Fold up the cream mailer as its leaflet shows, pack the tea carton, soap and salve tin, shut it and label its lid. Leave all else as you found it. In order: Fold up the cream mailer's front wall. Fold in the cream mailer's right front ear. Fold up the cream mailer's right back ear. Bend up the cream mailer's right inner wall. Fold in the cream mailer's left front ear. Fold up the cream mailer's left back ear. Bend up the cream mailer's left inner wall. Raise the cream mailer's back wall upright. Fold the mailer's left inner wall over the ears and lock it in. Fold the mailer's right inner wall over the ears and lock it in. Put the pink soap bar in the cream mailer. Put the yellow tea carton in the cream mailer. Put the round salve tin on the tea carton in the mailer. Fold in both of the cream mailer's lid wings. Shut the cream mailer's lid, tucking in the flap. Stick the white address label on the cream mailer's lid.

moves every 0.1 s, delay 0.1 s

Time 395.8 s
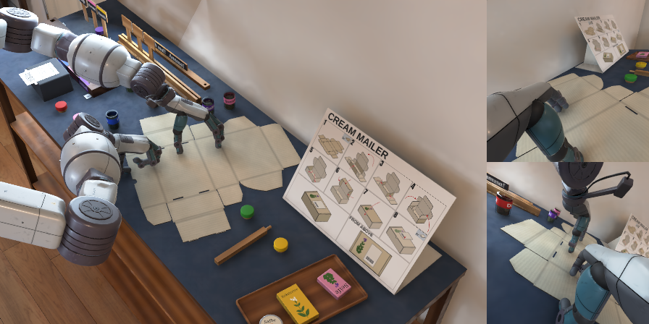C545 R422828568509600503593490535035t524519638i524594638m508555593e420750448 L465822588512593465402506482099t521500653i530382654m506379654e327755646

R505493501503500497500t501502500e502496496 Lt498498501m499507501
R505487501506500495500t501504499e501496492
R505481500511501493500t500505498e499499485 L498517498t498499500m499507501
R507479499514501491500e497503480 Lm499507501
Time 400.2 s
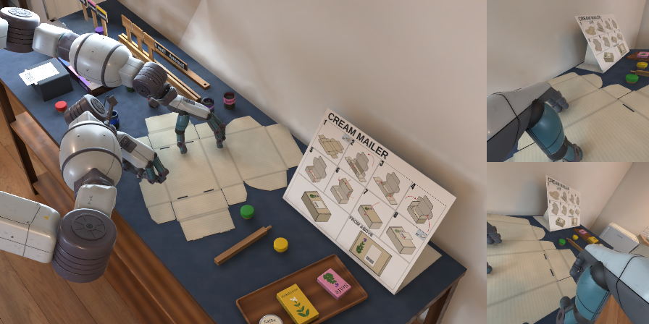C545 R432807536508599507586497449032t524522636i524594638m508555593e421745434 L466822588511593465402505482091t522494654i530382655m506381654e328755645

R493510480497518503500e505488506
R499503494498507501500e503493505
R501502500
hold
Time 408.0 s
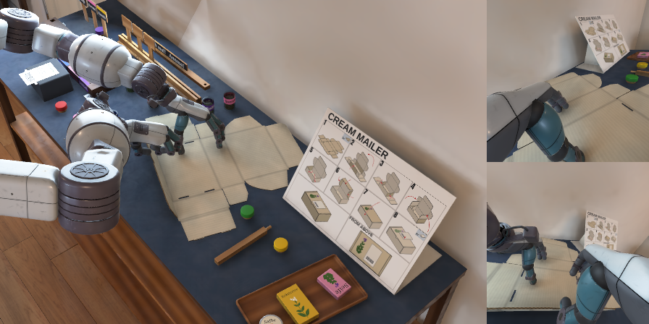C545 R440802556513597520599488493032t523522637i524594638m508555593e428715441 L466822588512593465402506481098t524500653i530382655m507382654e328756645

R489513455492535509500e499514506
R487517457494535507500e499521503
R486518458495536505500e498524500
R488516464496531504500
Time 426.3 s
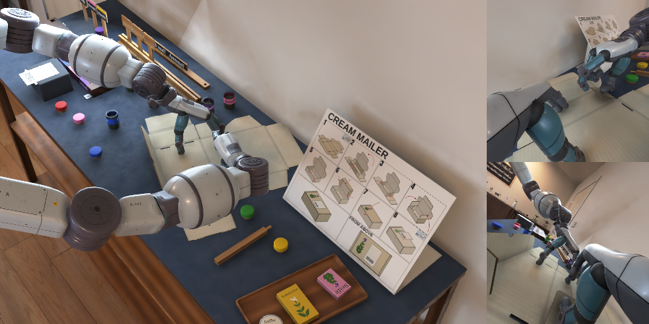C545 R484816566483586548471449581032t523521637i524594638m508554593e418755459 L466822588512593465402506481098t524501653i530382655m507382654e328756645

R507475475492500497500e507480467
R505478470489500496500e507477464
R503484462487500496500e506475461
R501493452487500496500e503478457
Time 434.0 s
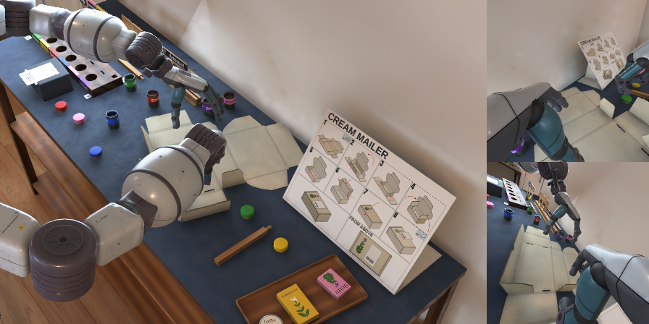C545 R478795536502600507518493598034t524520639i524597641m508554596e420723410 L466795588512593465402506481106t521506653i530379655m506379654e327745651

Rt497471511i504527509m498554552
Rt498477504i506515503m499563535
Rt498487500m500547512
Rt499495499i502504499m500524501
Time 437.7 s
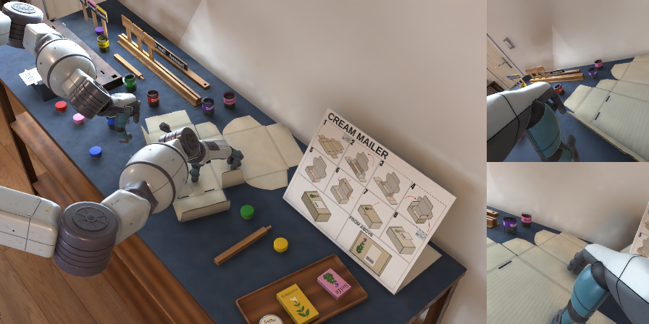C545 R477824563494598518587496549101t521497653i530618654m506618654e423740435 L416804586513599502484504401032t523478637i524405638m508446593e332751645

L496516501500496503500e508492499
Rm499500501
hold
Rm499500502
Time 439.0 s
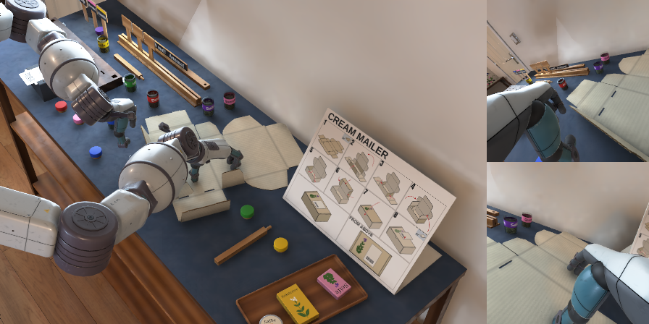C545 R477824563495598518587496549101t521497653i530618654m506618654e423740435 L414808586510599503489504401032t523478637i524405638m508446593e336745646

R499516499 L502517501
R499518499t501503501 L501532502
L500541502e496515495
L501539504e496512496
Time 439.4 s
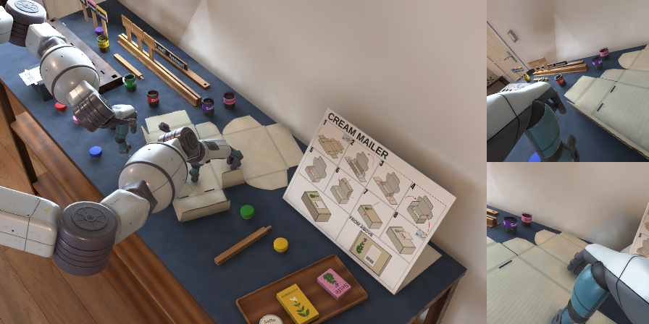C545 R477824563494598517587496549100t521497653i530618654m506618654e423740435 L414816586509600503489504401032t523478637i524405638m508446593e335748645

L507524510501502498500
L513508516502504496500
L519497519503504495500
L523496516502506495500
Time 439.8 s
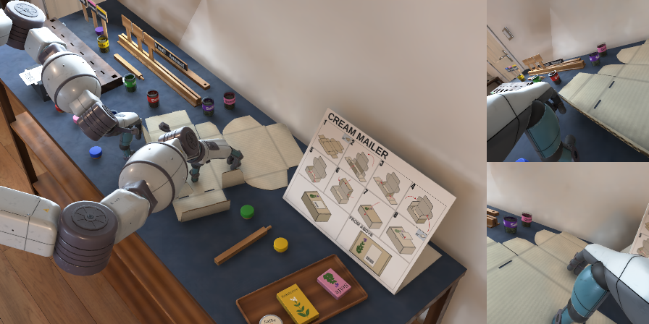C545 R477824563494598517587496549100t521497653i530618654m506618654e423740435 L417824590513599505486507401032t523478637i524405638m508446593e333751645

L526496510503512496500e501487506
L526494506504519498500t500499499i500501500e501482508
Rt502503500 L524493501505528500500t500499498i500502498e497478511
L520493498506535502500t501498497i501502497e491475515
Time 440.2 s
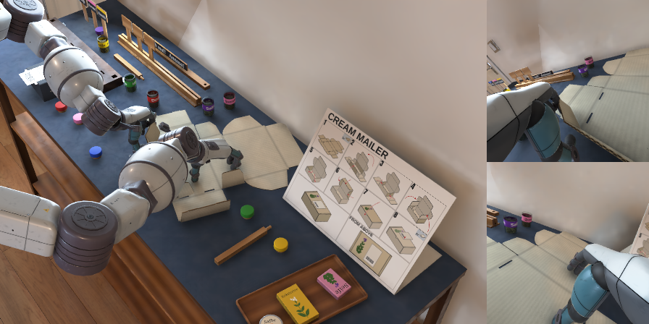C545 R477824563494598517587496549100t521497653i530618654m506618654e423740435 L426821594518598507467512406031t524478636i524406638m508446593e333746647

L515492493506540503500t500499500i500501500e487473518
L511490490506542503500t500495499i500505499m500500498e484472519
L509491489505540503500t501490498i502510497m500500496e484473517
L508492489503534504500t502484496i503515495e488477513
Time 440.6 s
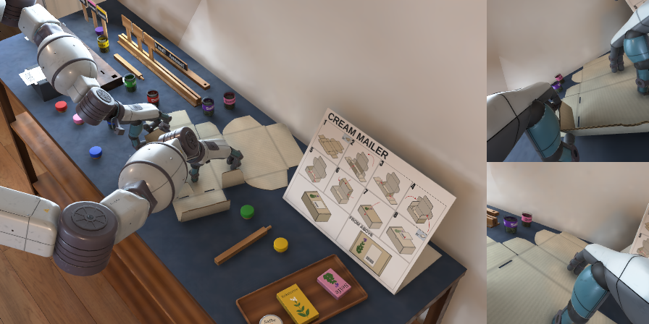C545 R477824563495598517587496549100t521497653i530618654m506619654e423740435 L431818591517598507423518439026t523475634i524410636m508446591e329735653

R500518500t501504501 L506497488501521504500t502486496i502512496m500500496e497486505
L505501486499509503500t502485495i502512495m501500496
L505502486498503503500i501509497m501500496
L505503489498501503500m500500496
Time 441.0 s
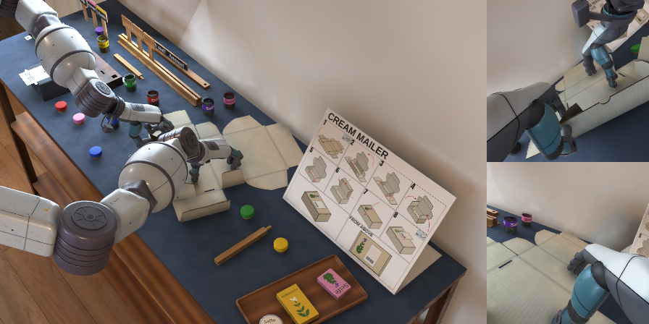C545 R477824563495598517587496549101t521497653i530618654m506618654e423740435 L432816586514599505409515461003t525459630i527425631m509446586e328729655

L504502492t500499500i500501501m500500496
L503503494499500502500t500498501i500502502m500500496
L502503495t500499502i500501503m500500497
Rt502505502m499501502 L502503496t500500501i500500501
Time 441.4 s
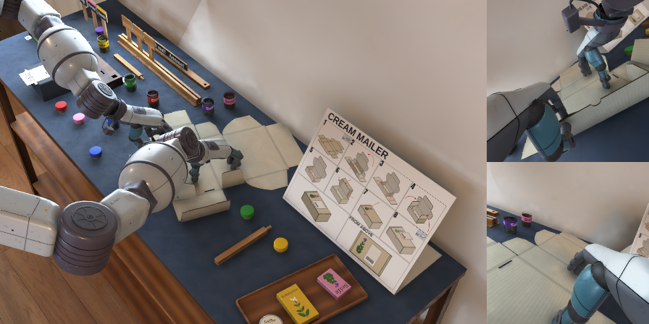C545 R477824563495598517587496549101t521497653i530618654m506618654e423740435 L433816582511599504408512462000t525455630i527428632m509446581e330730654

L501501499t500500499i500499499m500500501
L502498502t500501499i500499498m500500502
Rm499502501 L502494505500500500500
Rt501502500i500498500m499500500 L501490506500500499500t500501499i500499499e496491504
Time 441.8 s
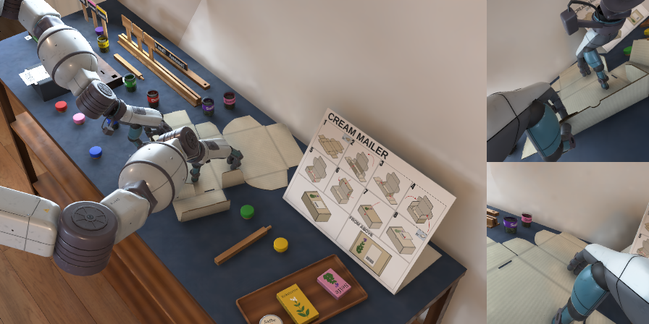C545 R477824563495598517587496549100t521497654i530618654m506617655e423740435 L432816582511599504408511462000t525457631i527427632m509446581e330730654

Rt500505501i500495501m500498500 L499483507500499499500t500501500i500499500e494488506
Rt500510501i500493501m500497500 L498476507500499499500t500503501i499497500e492486507
Rt500510501i500495501 L495472505500499499500t501508502i499492501m500500503e491486508
Rt500508501i500499500 L496472504500502500500t500511502i498488502m500500507e491483508
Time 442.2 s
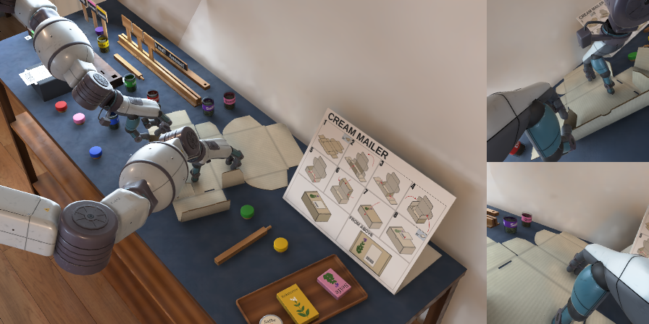C545 R477824563494598517587496549097t521497654i530612655m506617654e423740436 L431807584513599504409513461004t525460631i527424632m509446582e328726656

Rt500507501i500501500m500498501 L509481512500513507500t500512502i498486503m500500508
Rt500505501i500503500 L524491521498524514500t499510503i498488505m500500507
Rt500503501m500498501 L531498525497529516500t499508503e503467501
Ri500502500 L530499523496527514500e511466496
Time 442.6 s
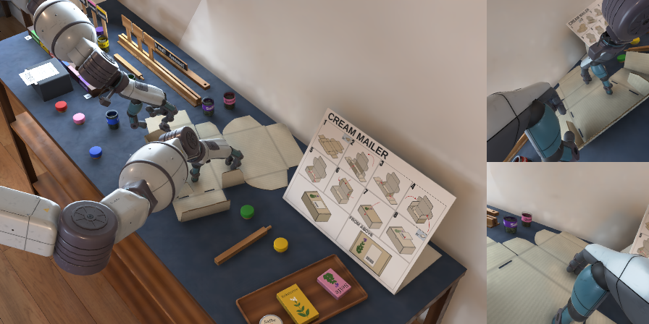C545 R477824563494598517587497549098t521497654i530613655m506618654e423740436 L434800589502600502402502481026t524474635i524407637m509446591e325717659

Rt500506501i500499500 L528498520497525512500e517471492
Rt501510501i500497500m500497501 L526499519497524511500t500502501m500500501e520483490
Rt501512501i500496500 L526501520497524509500e520495489
L527502521497525508500
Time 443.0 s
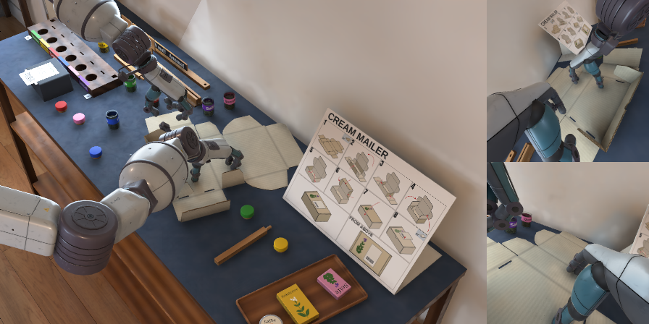C545 R477824563494598517587497549097t521498654i530612655m506618654e423740436 L443799597485599501403485517031t524478636i524406638m509446593e331706656

Rt500509501i500499500 L527503521497526504500
Rt500507501i500502500m500497501 L527507521496528498500e510535492
R499518499t500504501i500504500m500498501 L526511523495529490500e499550496
Rt500503500i500505499 L523515524494527483500
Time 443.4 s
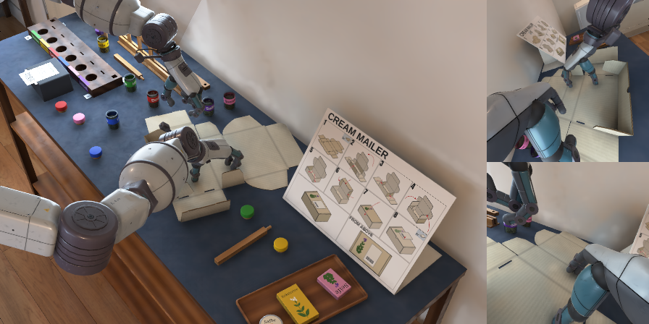C545 R477824563494598517587497549097t521497654i530612655m506618654e423740436 L454800605484599503416484552032t524478637i524406638m509446593e338712652

L521516523494524478500
Rt500506501i500499500 L518520520493521476500
Rt500505501i500500501 L517525518493520477500
Rt500503500i500501500m500499500 L514532515494516481500
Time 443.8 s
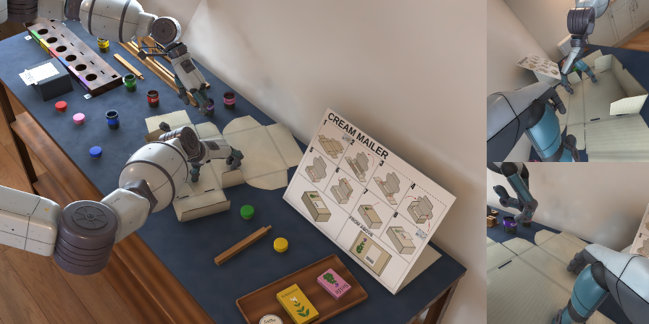C545 R477824563494598517587496549098t521497654i530614655m506618654e423740436 L463805613513599494438513577032t524478637i524406638m509446593e334732651

Rt500503500 L511536510496511487500
Rt500505501i500499500m500498501 L506529506498506493500
Rt500504501i500500501m500499501 L503514502
Rt500503501i500501500
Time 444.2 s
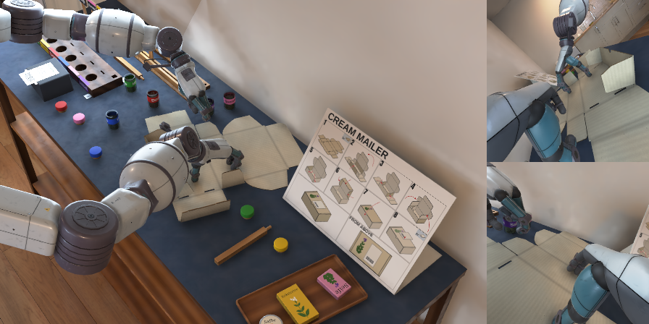C545 R477825563494598517587497549099t521496653i530615655m506617653e423740436 L467816616528595486453526584032t524478637i524406638m509446593e334747646

hold
Rt500505501i500499500
hold
L502504501
Rt500506501i500499500m500498501 L502505501
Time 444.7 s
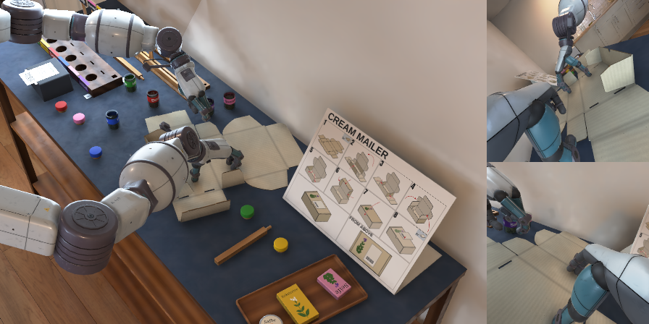C545 R477825563494598517587497549099t521497654i530615655m506618653e423740436 L466816616528595486453526584032t524478637i524406638m509446593e334748646

Ri500499500
Rt500507501
Rt500506501
hold
L502504500
R499518499 L504513499499502501500e508503494
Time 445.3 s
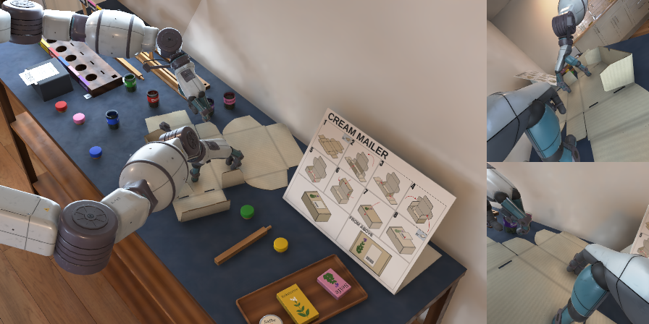C545 R477824563494598517587497549098t521497654i530614655m506618653e423740436 L466816616528595486453526584032t524478637i524406638m509446593e334748645

R499519499 L506523498499504501500e514508486
L506526498499503501500e513510486
L505521500
L502513501
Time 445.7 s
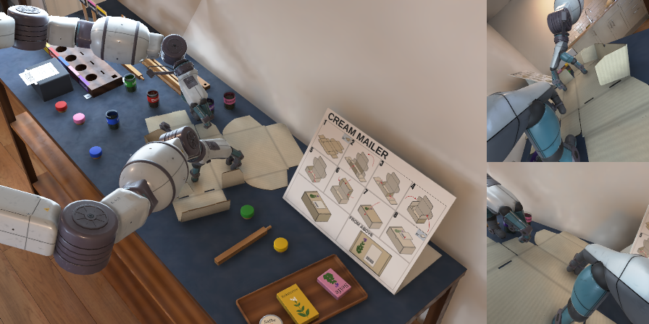C545 R477825563494598517587497549098t521497654i530614655m506618653e423740436 L468824615526595484456527586032t524478637i524406638m509446593e338751641

hold
hold
hold
L504505497
L505506494
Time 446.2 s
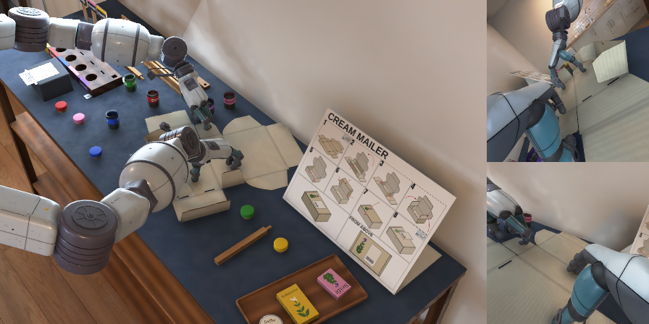C545 R477824563494598517587497549098t521497654i530614655m506618653e423740436 L468825615526595485456526586031t524478636i524406638m509446593e338752640

L506506491
L505506491t500500501
L504504494498500500500
L503503496497501499500
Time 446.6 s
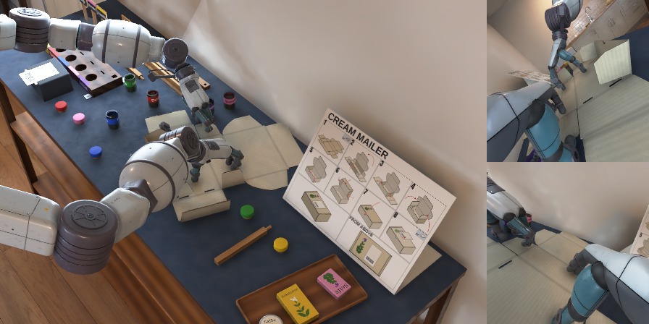C545 R477824563494598517587497549098t521497654i530614655m506618653e423740436 L469825613526595485455526586032t523479637i524406638m509446593e339752640

L503501497494501497500
L502499499492501495500
L502496500489501494500
L501494501487502493500t502496498
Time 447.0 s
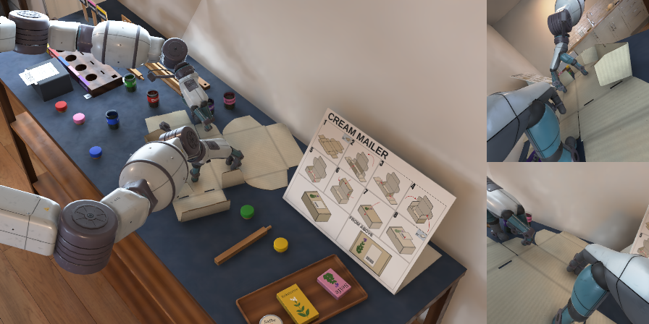C545 R477824563494598517587497549098t521497654i530614655m506618653e423740436 L469824612529593479457532585034t523481638i524406638m509446593e338754639

L501492500487502493500
L502490498488502494500t502495498
L503489495490502495500e500506496
L504488493492501496500e500503498
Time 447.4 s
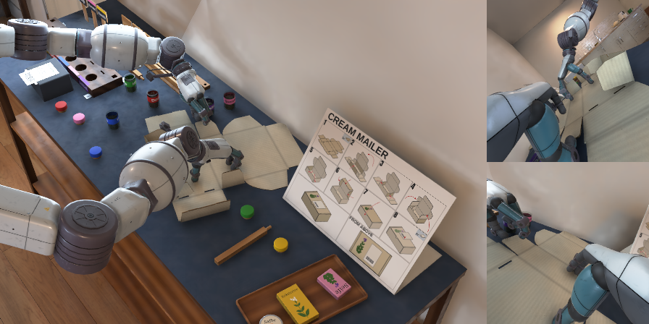C545 R477825563494598517587497549098t521497654i530614655m506618653e423740436 L468819613536586464464549579033t523479637i524406638m509446593e337759637

L505489490494501497500t502496498e499502499
L506490488495501498500
L505496490497500499500
Lt502499501
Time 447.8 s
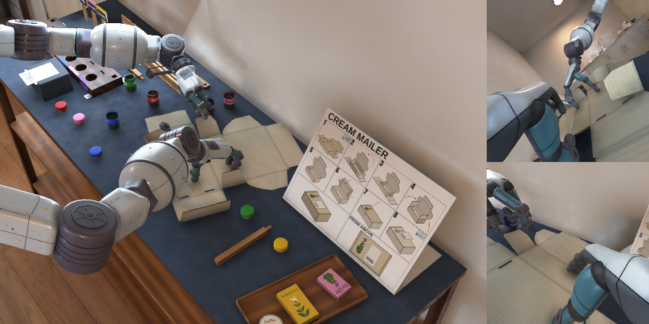C545 R477824563494598517587497549098t521497654i530614655m506618653e423740436 L469813611540581457467556576029t523476635i524406638m509446593e336759638

Lt502500502
Lt502501502
Lt503501502
Lt502501503
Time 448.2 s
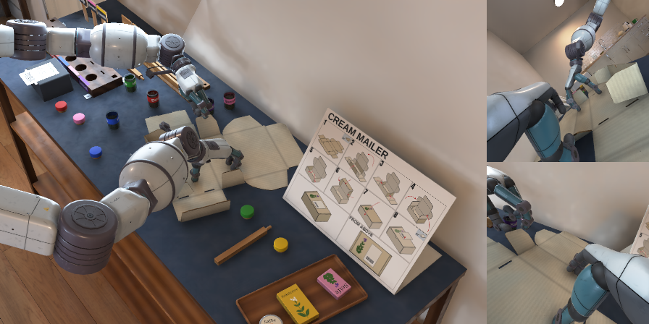C545 R477824563494598517587497549098t521497654i530614655m506618653e423740436 L469812610540581457467557576030t523476634i524406638m509446593e336759638

hold
Lt502501503
hold
hold
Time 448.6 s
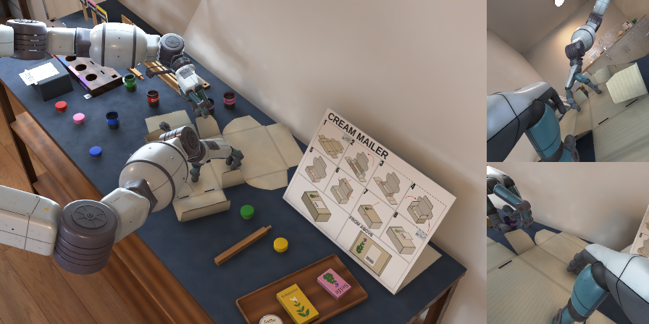C545 R477824563494598517587497549098t521497654i530614655m506618653e423740436 L469812610540581457467557576032t523479636i524406638m509446593e336759638

L506502491498501500500
L508497486497501500500
L512494480497503501500t503498501
L514497476498504503500
